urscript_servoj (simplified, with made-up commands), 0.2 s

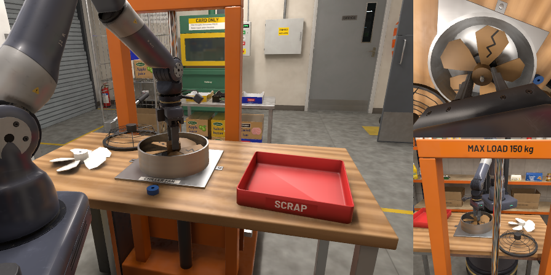R joints 44 41 89 0 50 -142, 389 -317 76, 0 -1 -100, -99 -14 0, 42. Torso joints 545. Base. Camera -437 -262 373, 93 -18 -33, -20 -98 -2
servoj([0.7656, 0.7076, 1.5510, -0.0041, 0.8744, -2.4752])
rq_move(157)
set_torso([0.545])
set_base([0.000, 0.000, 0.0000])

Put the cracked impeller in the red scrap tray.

servoj([0.7656, 0.6673, 1.5374, -0.0040, 0.9286, -2.4754])
rq_move(180)
set_base([0.000, 0.000, -0.0003])
